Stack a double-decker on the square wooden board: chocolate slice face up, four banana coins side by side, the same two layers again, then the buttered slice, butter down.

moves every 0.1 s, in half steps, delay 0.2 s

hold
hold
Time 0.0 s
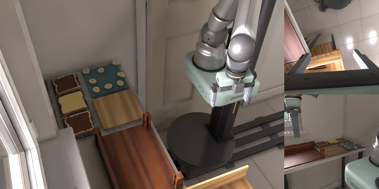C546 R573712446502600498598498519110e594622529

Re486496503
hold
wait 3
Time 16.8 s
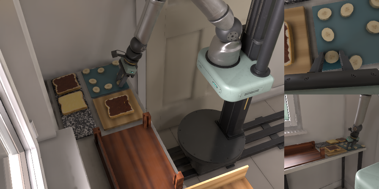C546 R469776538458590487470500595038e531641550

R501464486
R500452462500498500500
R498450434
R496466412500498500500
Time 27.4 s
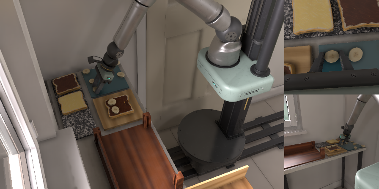C546 R441776527454587482463500593038e520653556

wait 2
R500498500
R500492500
R504476496
R513460489
R532450472
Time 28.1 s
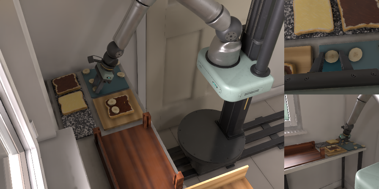C546 R441775526454587482463500593038e520652556

R551450455
R566468440
R576490433
R578502429
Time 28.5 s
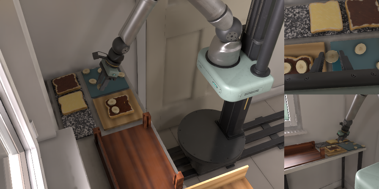C546 R450764519454587482463500593038e528644552

R578502431
R576502433
R572504437
R555504450
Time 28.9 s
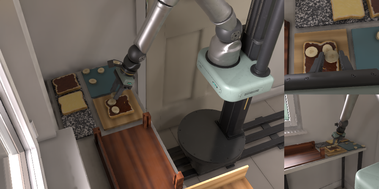C546 R467764504454587482463500593038e540638535

R538502466
R519500483
hold
hold
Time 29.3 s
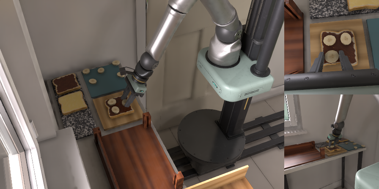C546 R479765494454587482463500593038e549637523

hold
hold
R496512498
R492524497
R492528497
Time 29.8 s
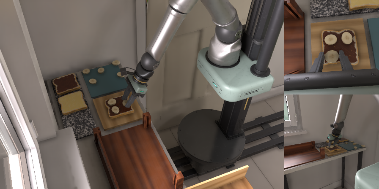C546 R479765494454587482463500593038e550637522

R492522497
R496514498
R498506500500500500507
hold
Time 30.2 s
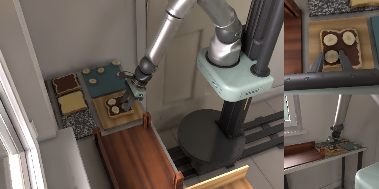C546 R477770494454587482463500593038e546640519

R500502500
hold
hold
hold
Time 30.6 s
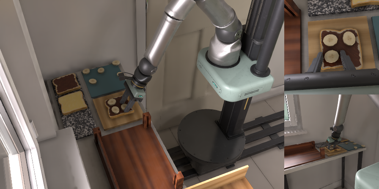C546 R477771494454587482463500593045e545641519

R501482508500504500500
R499466520500508500500
R497460548500514498500
R493466575502522498500
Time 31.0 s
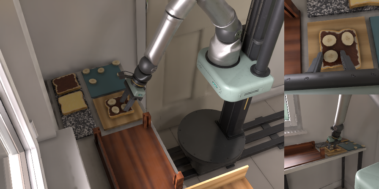C546 R477768495454587483465500594045e546640519

R492480593502528498500
R492494599500530496495
R491502607500530496500
R493502607500530496500
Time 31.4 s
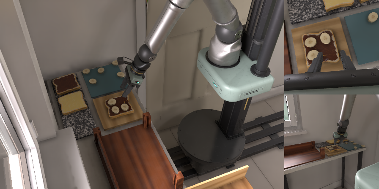C546 R475762512453588491482500598045e550635526

R495506603500530498500
R493512603502530498500
R494520597502526496500
R494526587500524498500
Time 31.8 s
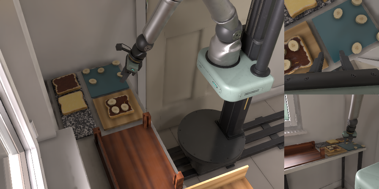C546 R473764535454589502505501600040e547634533

R496526564500518498500
R497522540502510498500
R497512520500504500500
R500506506
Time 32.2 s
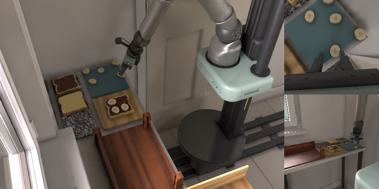C546 R472769551457590509521500598040e541636538

hold
hold
hold
hold
R494512500500502500500
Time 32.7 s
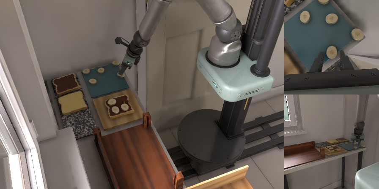C546 R472770553457590509522500598040e539637539

R488524503500504500500
R486530505500506500500
R488526505
R492516503
